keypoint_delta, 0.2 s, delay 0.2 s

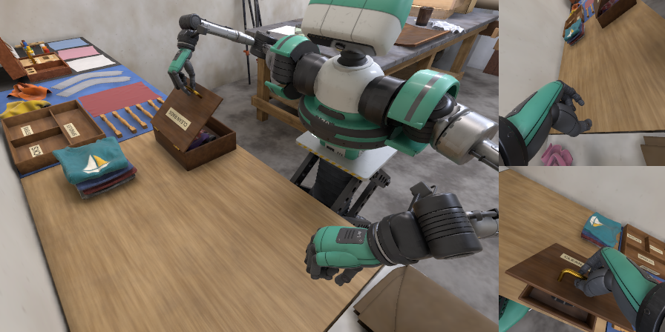R -208 414 932, 30 95 -10, -75 17 -64, 0, tips 15 37 124, 16 56 126, 6 44 74, -9 40 66, -22 39 60. L 138 457 267, -6 100 -6, 87 3 -49, 19, tips 15 -23 125, 15 -71 126, 7 -44 74, -10 -40 66, -21 -39 59. Base. Camera 641, 0 63 78, 100 0 0

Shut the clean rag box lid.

R520523516499501498499501497t500501500i500499500m500500500r500500500l500499499 L500500500504500497496500502t500500500i500500500m500500500r500500500l500500500 B500500500
